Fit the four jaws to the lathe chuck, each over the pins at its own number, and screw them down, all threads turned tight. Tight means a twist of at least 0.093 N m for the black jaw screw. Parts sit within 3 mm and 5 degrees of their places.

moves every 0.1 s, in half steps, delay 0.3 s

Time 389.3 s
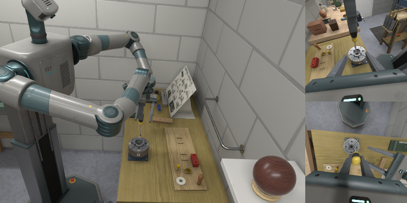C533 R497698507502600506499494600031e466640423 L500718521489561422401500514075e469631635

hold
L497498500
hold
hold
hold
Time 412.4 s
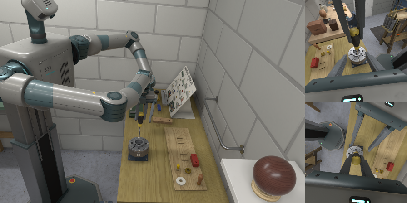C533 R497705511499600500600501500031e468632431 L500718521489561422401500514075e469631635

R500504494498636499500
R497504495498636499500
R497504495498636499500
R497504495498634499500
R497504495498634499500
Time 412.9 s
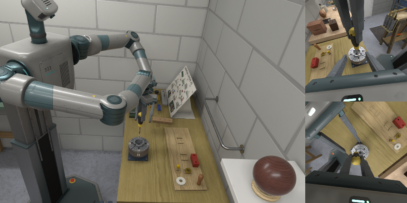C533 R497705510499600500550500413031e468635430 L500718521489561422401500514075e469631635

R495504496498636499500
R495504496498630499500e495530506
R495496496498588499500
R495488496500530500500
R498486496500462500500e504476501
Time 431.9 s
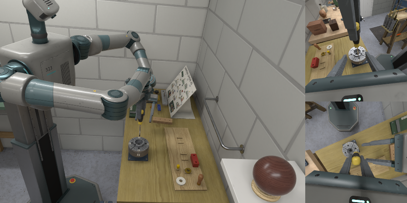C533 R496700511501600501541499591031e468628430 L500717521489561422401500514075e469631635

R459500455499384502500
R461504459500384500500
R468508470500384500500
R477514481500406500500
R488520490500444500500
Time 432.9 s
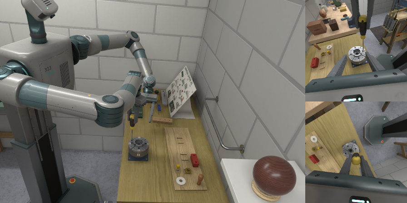C533 R486703500500600501415499553031e467626417 L500718521489561422401500514075e469631635

R496500499498504499500
R497504497498506499500
R497508497
R498510499500510500500
R497508500500548500500
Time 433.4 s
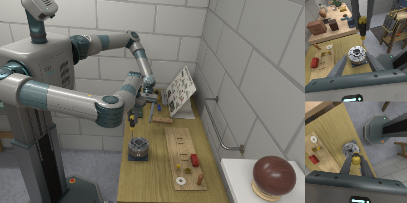C533 R486703500500600500416500554031e467627417 L500718521489561422401500514075e469631635

R497504500500590500500
R496502499500620500500
R497502500500632500500
R497502500500634500500
R497502500502634501500e497526500
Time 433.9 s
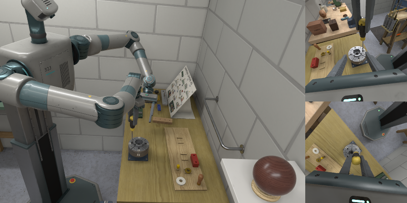C533 R486705500500600500441500580031e467628417 L500718521489561422401500514075e469631635

R497502500500634500500
R497502497501634498500
R497502497500634500500
R497504497501634498500
R498504499500634500500
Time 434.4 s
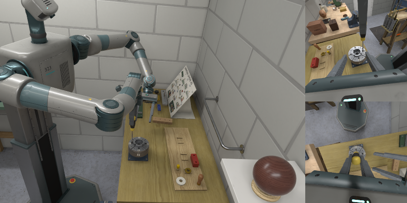C533 R486705500500600499539501592031e466632418 L500718521489561422401500514075e469631635

R498504499500634500500
R497504497500634500500
R497504497501634498500
R495504496501636498500
R497504497500636500500
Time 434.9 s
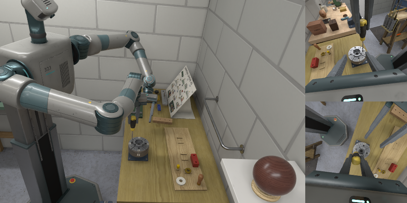C533 R486705500500600500599500513031e466636418 L500718521489561422401500514075e469631635

R497504497500636500500e493536502
R497504497500636500500
R495504496500638500500
R495504496500640500500
R495504496500632500500
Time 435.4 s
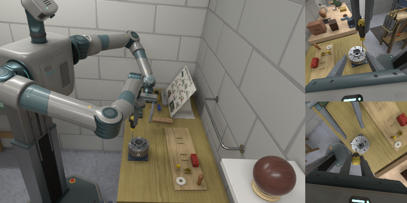C533 R487705500500600500560500420031e465641418 L500718521489561422401500514075e469631635

R495504496500602500500
R494504498500572500500
R494504498500554500500
R496504499500548500500
R496504499500546500500
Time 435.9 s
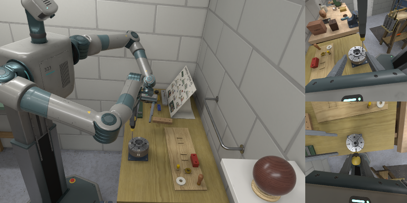C533 R486705500500600500470500405031e464647418 L500718521489561422401500514075e469631635

R497502497500540500500
R497494497500520500500
R497486497500496500500e507476498
R496486499500476500500e512452495
R496488499500462500500e514438493
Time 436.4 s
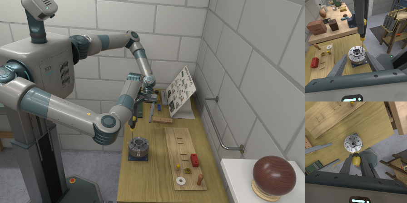C533 R486705500500600500439500421031e463650419 L500718521489561422401500514075e469631635

R496494499500456500500e511446496
R498496499500456500500
R498498499500456500500
R498498499502454501500
R498498499500430500500
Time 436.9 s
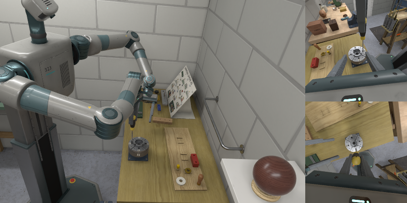C533 R486704500500600500459500409031e465641417 L500718521489561422401500514075e469631635

R498496499500400500500
R497496500500376500500
R497496500500368500500
R496498499500366500500
R497498500500364500500
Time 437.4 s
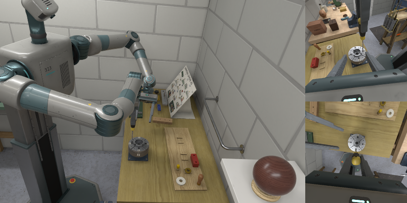C533 R487704500500600500513500401031e466637417 L500718521489561422401500514075e469631635

R497498500500364500500
R496498499502364501500
R494496500502366501500
R496496499500364500500
R496496499500364500500
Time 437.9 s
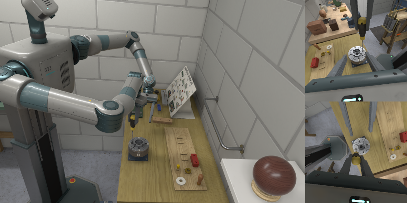C533 R487704500500600500593500463031e466633417 L500718521489561422401500514075e469631635

R496498499500364500500
R496498499500364500500
R496498499500364500500
R496496499500364500500
R496498499500366500500
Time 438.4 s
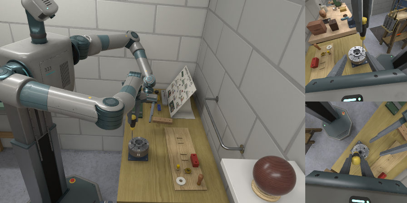C533 R486704500500600500578500563031e467630417 L500718521489561422401500514075e469631635

R496498499500366500500
R495498496500364500500
R495496496500366500500
R497498497500380500500
R497500497500402500500
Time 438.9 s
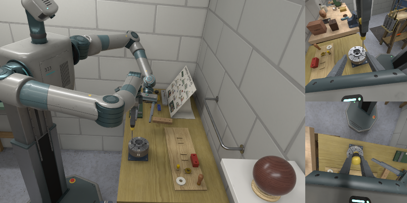C533 R486704500500600500484500599031e467627417 L500718521489561422401500514075e469631635

R498502499500436500500
R497502497500466500500
R496506499
R496508499
R496508499
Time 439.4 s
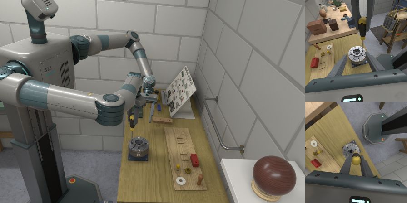C533 R486704500499600500420500559031e467626417 L500718521489561422401500514075e469631635

R496504499500500500500
hold
hold
hold
R497504497502546501500
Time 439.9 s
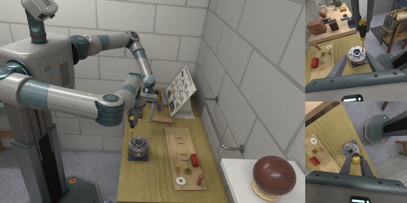C533 R486705500500600500418501557031e467626418 L500718521489561422401500514075e469631635

R496504499502592501500
R497504500500624500500
R497504500500634500500
R497504500500636500500
R498504499502636501500
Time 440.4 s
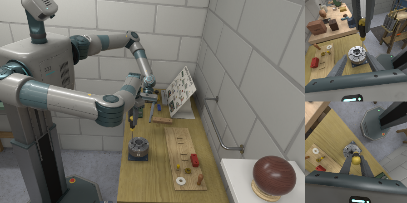C533 R486705500500600500441500581031e467627417 L500718521489561422401500514075e469631635

R498504499502634501500
R497504497502634501500
R497504497500634500500
R497504497500636500500
R497504497500636500500
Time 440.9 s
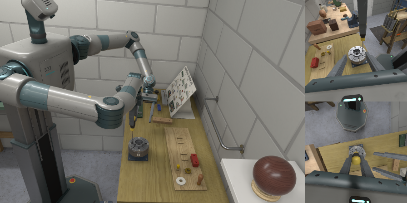C533 R486705500500600500540500592031e467629418 L500718521489561422401500514075e469631635

R497504497500636500500
R497504497500636500500
R497504497500634500500
R497504497500634500500
R497504497500634500500
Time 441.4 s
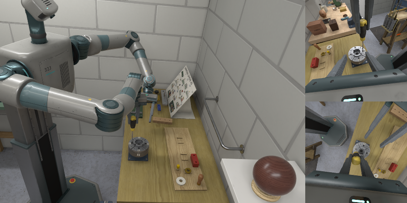C533 R486705500500600500599500512031e466632417 L500718521489561422401500514075e469631635

R497504497500636500500
R495504496500636500500e494534500
R495504496500636500500
R495504496500636500500
R495504496500634500500
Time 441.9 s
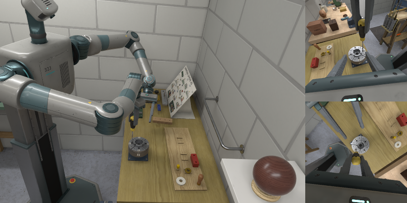C533 R487705500500600500560500420031e466636417 L500718521489561422401500514075e469631635

R495504496500634500500
R495504496500630500500
R495496496500588500500
R497488497500530500500
R497486497500460500500e508458499
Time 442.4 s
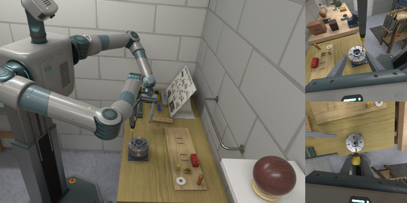C533 R486705500500600500462500407031e465642418 L500718521489561422401500514075e469631635

R498488499499408502500e510446498
R497494500500378500500e509454502
R497496500502368501500
R497498500502366501500
R498496499500366500500
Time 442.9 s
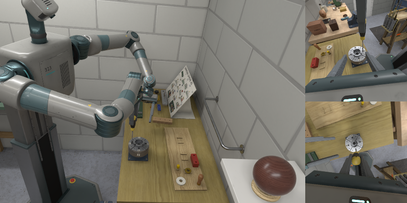C533 R486704499500600499471499404031e465638417 L500718521489561422401500514075e469631635

R497498500500364500500
R497498500500364500500
R496498502502364501500
R497496500502364501500
R496496499500364500500
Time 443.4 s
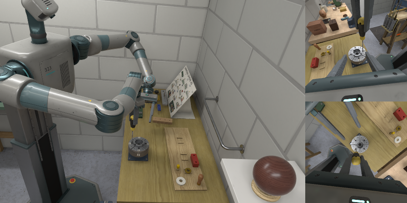C533 R487704500500600500568500427031e466633417 L500718521489561422401500514075e469631635

R496498499501366498500
R494498500500366500500
R496498499500364500500
R496496499500364500500
R494496498500364500500
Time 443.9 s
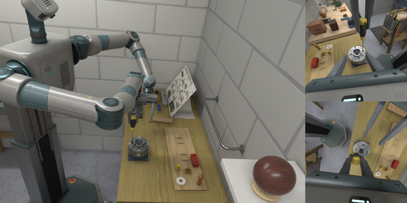C533 R486704500500600500597500524031e467630417 L500718521489561422401500514075e469631635

R494496498500364500500
R495498496500364500500
R497498497500364500500
R497498497500364500500
R497498497500366500500
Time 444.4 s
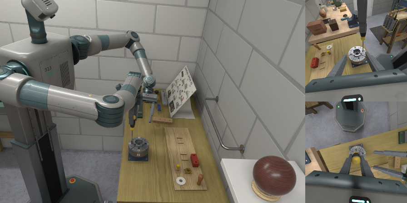C533 R486704500500600500526500597031e467627417 L500718521489561422401500514075e469631635

R497498497500382500500
R497500497500402500500
R497502497498436499500
R496502499498466499500
R496506499
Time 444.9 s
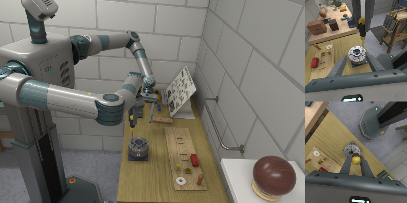C533 R486704500500600500433500574031e467625417 L500718521489561422401500514075e469631635

R496508499500496500500
R497508497
R497504497
hold
hold
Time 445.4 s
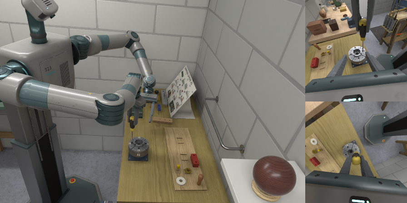C533 R486705500500600500418501557031e467625418 L500718521489561422401500514075e469631635

R496504499500548500500
R496504499500594500500
R496504499500624500500
R498504499502632501500
R498504499502634501500
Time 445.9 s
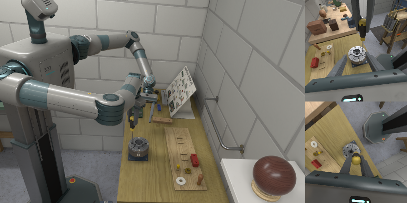C533 R486705500500600500428501569031e467626418 L500718521489561422401500514075e469631635

R498504499500636500500
R497504500500636500500
R497504500500636500500
R498504499500636500500
R497504497500634500500
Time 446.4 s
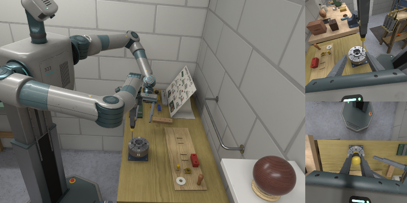C533 R486705500500600500521500598031e467628418 L500718521489561422401500514075e469631635

R497504497501634498500
R497504497501636498500
R497504497500636500500
R498504496500636500500
R498504496500634500500
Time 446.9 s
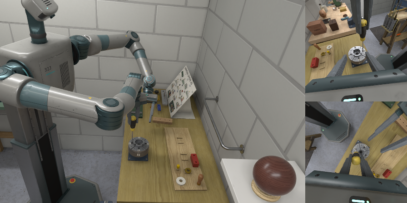C533 R486705500500600500595500532031e467631418 L500718521489561422401500514075e469631635

R497504497500634500500
R497504497500636500500
R495504496500636500500
R495504496500636500500
R495504496500634500500
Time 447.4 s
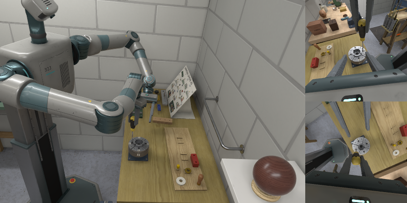C533 R487705500500600500575500434031e466634417 L500718521489561422401500514075e469631635

R495504496500636500500e495534503
R494504498500636500500
R494504498500630500500
R494496498500586500500
R497490497500530500500
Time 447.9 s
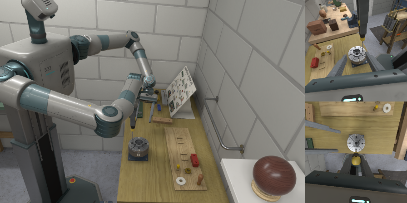C533 R487705500500600500481500402031e465639417 L500718521489561422401500514075e469631635

R497486497500460500500e507460498
R498488499500408500500e510446501
R498492499500378500500
R497498500500368500500
R497498500500366500500
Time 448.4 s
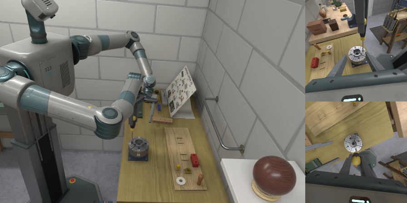C533 R486704499500600500452500412031e465640417 L500718521489561422401500514075e469631635

R498498499500364500500
R497496500500364500500
R497496500502364501500
R496496502500366500500
R497498500500366500500
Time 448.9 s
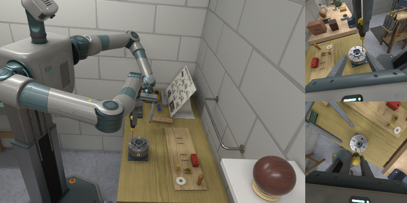C533 R487704500500600500551500414031e466633417 L500718521489561422401500514075e469631635

R496498502500364500500
R496498499500364500500
R496498499500364500500
R496498499500364500500
R496496499500364500500
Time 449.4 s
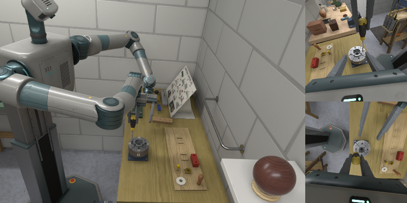C533 R487704500500600500600500502031e467630417 L500718521489561422401500514075e469631635

R494496498500364500500
R494498498500364500500
R495498496500366500500
R497498497500366500500
R497496497500364500500
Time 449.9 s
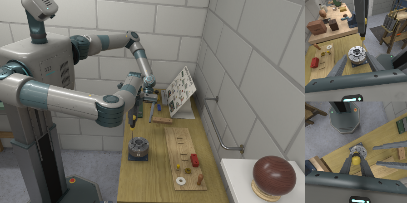C533 R486704500500600500547500588031e467627417 L500718521489561422401500514075e469631635

R497498497500366500500
R497498497498380499500
R497502497498402499500
R496502499500436500500
R496502499500466500500
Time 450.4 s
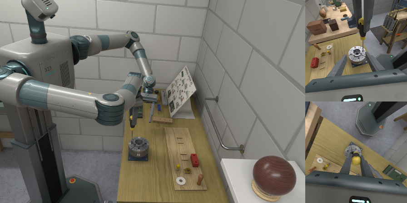C533 R486704500500600500447500585031e467625417 L500718521489561422401500514075e469631635

R497504497
R497508497
hold
R496504499
hold
